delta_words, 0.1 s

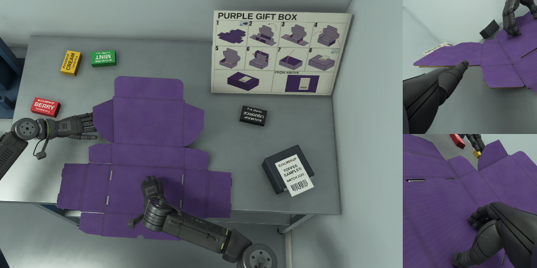R -155 1296 267, 0 100 1, -31 -1 95, 60, tips 13 2 104, 18 76 105, 3 73 105, -10 77 102, -24 78 91. L -367 1277 463, 35 93 10, -90 37 -24, 24, tips 47 -87 62, 21 -119 84, 4 -129 86, -15 -122 82, -33 -104 71. Base. Camera 2160, 0 94 34, 100 -1 0

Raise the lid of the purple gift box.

R right 1 down 11 tipaway 0 open 2t499503500i500500500m500510502r500500500l500501499 L up 34 near 28 tipnear 1 open 2t500500500i502496495m500500500r500500500l500499499 B500500500
